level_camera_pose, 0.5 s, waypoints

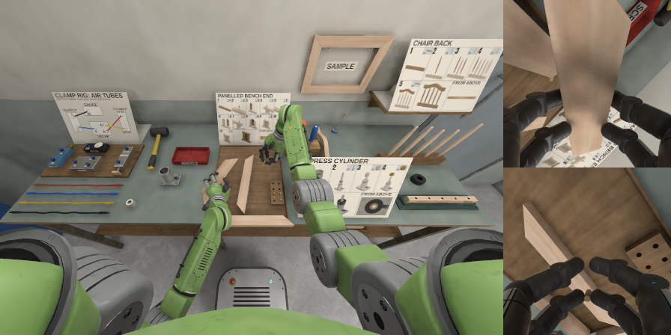R 76 635 508, -27 96 -5, 76 18 -63, 4, tips 19 -10 146, 18 10 146, -18 10 146, -18 -10 147. L -155 661 408, -17 43 88, -67 -71 22, 37, tips 19 26 145, 18 -27 146, -18 -23 146, -18 23 146. Base. Head 0 54. Camera 779, 0 81 59, 100 0 0
R519659377473596495576518437004t500500500i500500500m500500500r500500500 L461665352483543588433429522037t500500500i500500500m500500500r500500500 B500500500 E500500

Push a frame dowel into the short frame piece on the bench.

Rm500497500r500504499 L447665350488571569405470514022t500465483i500550470m500544473r500458475
